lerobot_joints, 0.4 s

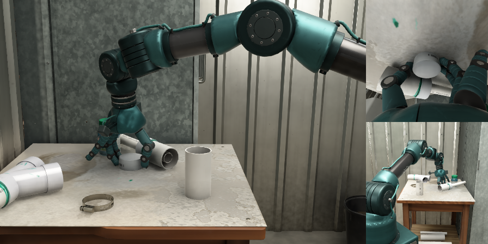R joints -27 63 47 26 67 -19, 738 272 22, 7 -15 -99, 93 36 1, 57, tips 0 -40 145, 35 100 132, 12 35 147, -12 36 147, -35 102 129. Camera -95 936 366, 68 -70 -23, -72 -70 1
{"j1.pos": -26.6, "j2.pos": 63.5, "j3.pos": 47.4, "j4.pos": 26.1, "j5.pos": 67.4, "j6.pos": -19.0, "grip.pos": 45, "thumb_x.pos": 0.0, "thumb_y.pos": -40.1, "thumb_z.pos": 144.9, "index_x.pos": 34.5, "index_y.pos": 100.0, "index_z.pos": 131.6, "middle_x.pos": 11.5, "middle_y.pos": 35.3, "middle_z.pos": 146.8, "ring_x.pos": -11.5, "ring_y.pos": 35.6, "ring_z.pos": 146.5, "little_x.pos": -34.5, "little_y.pos": 102.5, "little_z.pos": 129.1}

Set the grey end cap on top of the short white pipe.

{"j1.pos": -26.6, "j2.pos": 63.5, "j3.pos": 47.4, "j4.pos": 26.1, "j5.pos": 67.4, "j6.pos": -19.0, "grip.pos": 31, "thumb_x.pos": 0.0, "thumb_y.pos": -21.1, "thumb_z.pos": 141.0, "index_x.pos": 34.5, "index_y.pos": 95.2, "index_z.pos": 135.3, "middle_x.pos": 11.5, "middle_y.pos": 20.0, "middle_z.pos": 143.8, "ring_x.pos": -11.5, "ring_y.pos": 20.2, "ring_z.pos": 143.5, "little_x.pos": -34.5, "little_y.pos": 96.3, "little_z.pos": 134.2}
